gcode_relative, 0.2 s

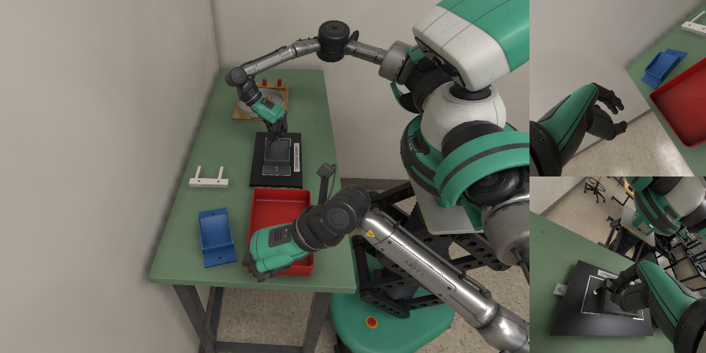R 478 -185 84, -7 0 -100, -96 27 7, 0, tips 15 38 124, 24 54 126, 7 53 126, -10 43 56, -22 41 51. L 464 333 168, 0 0 -100, -100 1 0, 21, tips 15 -29 124, 24 -65 125, 6 -64 125, -10 -40 66, -22 -39 60. Base. Camera 448 622 695, 6 -70 -71, -100 -7 -2

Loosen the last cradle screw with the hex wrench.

T1 G91 G1 X7.2 Y-4.0 Z3.5 A0.0 B0.0 C-17.4 S0.0
T2 G91 G1 X0.0 Y0.0 Z0.0 A0.0 B0.0 C0.0 S20.8
